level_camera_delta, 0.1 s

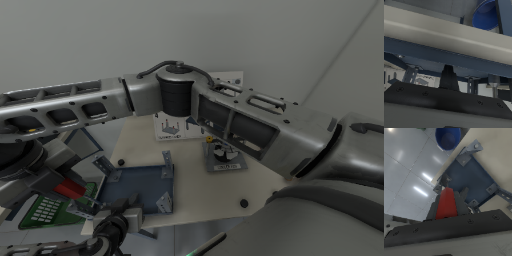R -286 320 109, 0 100 0, 52 0 85, 29. L -194 479 134, -5 70 72, -100 0 -7, 0. Base. Head -26 46. Camera 497, 0 72 70, 100 0 0

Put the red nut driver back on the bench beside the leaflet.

R500500502500494500472 L499504500499500500500 B500500500 E499499
